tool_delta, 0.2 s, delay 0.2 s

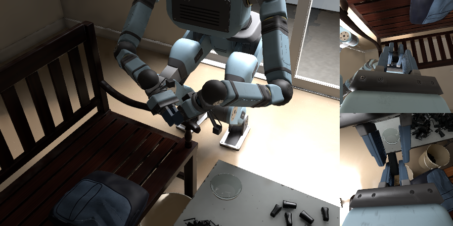R -16 788 940, 51 52 -68, -68 -25 -70, 15. L 8 764 925, -57 77 28, -68 -25 -69, 34. Camera 1131, -3 63 78, 100 4 0

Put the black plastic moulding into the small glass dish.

R500500500500500500492 L500500501500500500473
